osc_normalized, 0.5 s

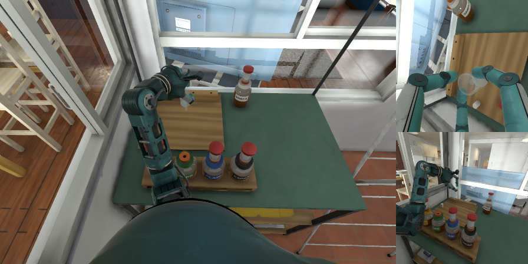R 604 -36 271, 54 -38 -75, -61 43 -66, 32, tips 0 -18 150, 24 14 152, -24 14 152. Base. Head -8 55. Camera 101 -10 729, 57 -8 -82, -14 -99 0

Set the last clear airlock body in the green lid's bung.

[-0.703, 0.165, 0.125, 0.010, -0.010, -0.463, 0.76, 0.000, 0.000, 0.000, 0.000, 0.000, 0.000, 0.000, 0.000, 0.000, 0.000, 0.000, 0.000, 0.000, 0.000]
